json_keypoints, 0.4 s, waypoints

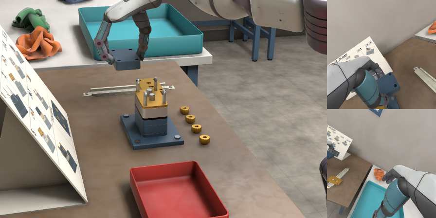R 546 -429 444, 0 0 -100, 100 0 0, 119, tips 21 -14 152, 30 130 154, 6 130 155. L 761 73 170, 2 0 -100, -99 -12 -2, 53, tips 22 -20 153, 34 -93 155, 10 -94 154. Camera 837 1342 585, -12 -91 -40, -99 13 1
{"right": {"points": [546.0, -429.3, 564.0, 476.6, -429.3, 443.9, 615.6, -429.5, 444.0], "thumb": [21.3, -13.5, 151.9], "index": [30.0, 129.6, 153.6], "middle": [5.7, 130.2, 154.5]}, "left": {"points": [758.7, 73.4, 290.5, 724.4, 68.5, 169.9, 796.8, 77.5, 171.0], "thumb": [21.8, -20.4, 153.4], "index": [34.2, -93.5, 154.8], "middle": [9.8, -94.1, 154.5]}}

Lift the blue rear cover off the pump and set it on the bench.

{"right": {"points": [544.4, -429.2, 564.3, 474.9, -429.1, 444.4, 613.9, -429.2, 444.3]}, "left": {"points": [794.4, 12.9, 263.6, 766.6, 9.1, 143.2, 824.8, 16.8, 143.9], "thumb": [26.8, -70.8, 136.3], "index": [31.6, -66.4, 148.3], "middle": [8.3, -68.8, 146.1]}}
